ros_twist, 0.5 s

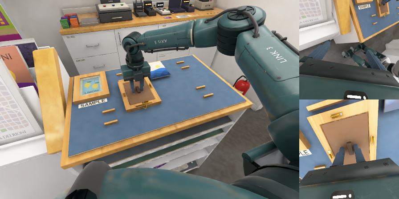R 551 -130 39, 0 1 -100, -1 -100 -1, 30. L 385 389 184, 21 -55 -81, -57 -74 36, 110. Base. Head -20 46. Camera 105 -27 440, 65 -24 -72, -34 -94 0

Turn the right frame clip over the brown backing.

right_twist: {linear: {x: 0.001, y: 0.000, z: 0.072}, angular: {x: 0.00, y: 0.00, z: 0.00}}
right_gripper: {position: 0.030}
left_twist: {linear: {x: 0.000, y: 0.000, z: 0.000}, angular: {x: 0.00, y: 0.00, z: 0.00}}
left_gripper: {position: 0.110}
cmd_vel: {linear: {x: 0.000, y: 0.000}, angular: {z: 0.000}}
head: {pan: 0.00, tilt: 0.00}
